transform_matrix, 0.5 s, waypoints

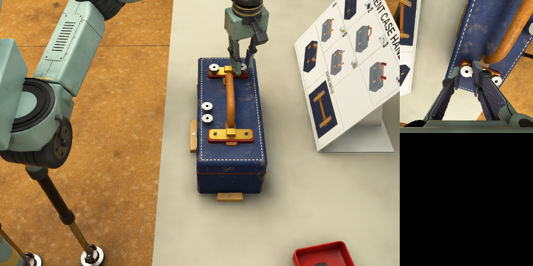R 677 214 970, 0 0 -100, -96 -27 0, 22. Base. Camera 521 -524 1639, 4 62 -78, 100 -8 -1
matrix: 0.268 -0.963 0.001 0.677 -0.963 -0.268 -0.003 0.214 0.003 0.000 -1.000 0.970; gripper: 0.022
base: 0.000 0.000 0.000

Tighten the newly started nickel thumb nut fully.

matrix: -0.744 -0.669 -0.002 0.676 -0.669 0.744 -0.003 0.214 0.003 -0.001 -1.000 0.971; gripper: 0.018
